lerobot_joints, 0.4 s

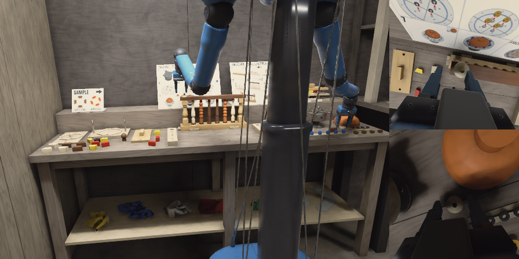R joints 51 34 43 13 -64 -46, 481 -645 26, 30 -6 -95, -17 -98 0, 57. L joints 16 28 96 5 -106 -13, 621 350 259, 32 1 -95, 1 -100 0, 51. Torso joints 823. Base. Camera -1044 427 478, 96 -9 -27, -10 -99 -3
{"right_j1.pos": 51.4, "right_j2.pos": 33.7, "right_j3.pos": 43.5, "right_j4.pos": 13.0, "right_j5.pos": -63.9, "right_j6.pos": -45.8, "right_grip.pos": 60, "left_j1.pos": 16.0, "left_j2.pos": 28.0, "left_j3.pos": 96.0, "left_j4.pos": 5.1, "left_j5.pos": -105.5, "left_j6.pos": -13.1, "left_grip.pos": 54, "t1.pos": 822.8, "forward.pos": 0.0, "left.pos": 0.0, "turn_left.pos": 0.0}

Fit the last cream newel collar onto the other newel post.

{"right_j1.pos": 51.4, "right_j2.pos": 35.9, "right_j3.pos": 37.1, "right_j4.pos": 13.6, "right_j5.pos": -60.0, "right_j6.pos": -46.9, "right_grip.pos": 18, "left_j1.pos": 26.1, "left_j2.pos": 24.3, "left_j3.pos": 98.3, "left_j4.pos": 7.1, "left_j5.pos": -102.4, "left_j6.pos": -18.0, "left_grip.pos": 51, "t1.pos": 822.8, "forward.pos": 0.0, "left.pos": 0.0, "turn_left.pos": 0.0}
